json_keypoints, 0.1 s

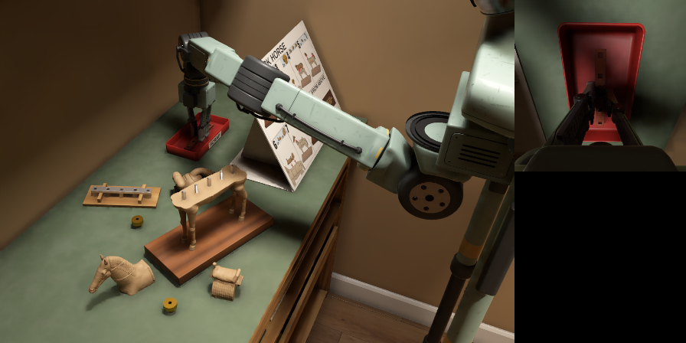R 841 -221 27, 0 1 -100, 100 1 0, 15. Base. Camera 228 809 792, 31 -74 -60, -91 -41 2
{"arm": {"points": [841.5, -221.5, 147.2, 823.7, -220.8, 27.3, 859.0, -220.6, 27.2]}, "base": [0.0, 0.0, 0.000]}

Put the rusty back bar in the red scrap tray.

{"arm": {"points": [841.7, -221.1, 142.9, 827.1, -220.5, 23.0, 856.0, -220.4, 22.9]}, "base": [-0.1, 0.0, 0.000]}
